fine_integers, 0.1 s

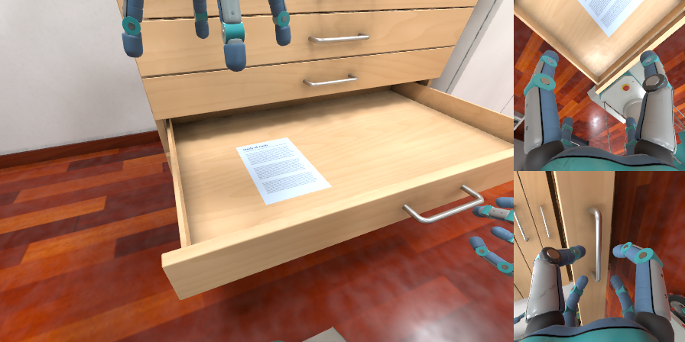R 235 -424 339, 90 0 -43, -30 70 -65, 54, tips 0 -34 123, 33 0 123, 0 34 123, -34 0 123. L 412 -77 567, 0 0 -100, 0 -100 0, 126, tips 0 73 123, 73 0 123, 0 -73 123, -73 0 123. Camera 163 -29 607, 72 -27 -64, -34 -94 0
23530,-42358,33924,-7934,18934,-5067,5372,0,-3353,12287,3343,0,12327,0,3359,12324,-3350,0,12303,41167,-7709,56747,31410,-2,-51,12610,0,7273,12311,7281,0,12307,0,-7280,12308,-7280,0,12308

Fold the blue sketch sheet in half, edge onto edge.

23991,-42405,36753,-7733,18431,-5248,7917,0,-4953,12287,4943,0,12327,0,4959,12324,-4950,0,12303,41863,-7098,56113,31402,683,-63,11153,0,6073,12311,6081,0,12307,0,-6080,12308,-6080,0,12308
